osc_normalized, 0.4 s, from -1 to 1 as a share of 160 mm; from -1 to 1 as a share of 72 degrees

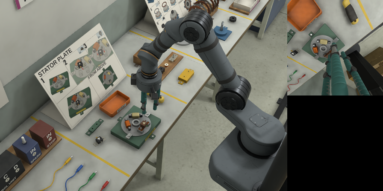R 528 60 112, 1 0 -100, 14 -99 0, 44. Base. Camera -126 826 1274, 45 -51 -73, -74 -67 1

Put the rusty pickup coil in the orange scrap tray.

[-0.120, 0.256, -0.044, 0.000, 0.000, 0.000, 0.31, 0.000, 0.000, 0.000]
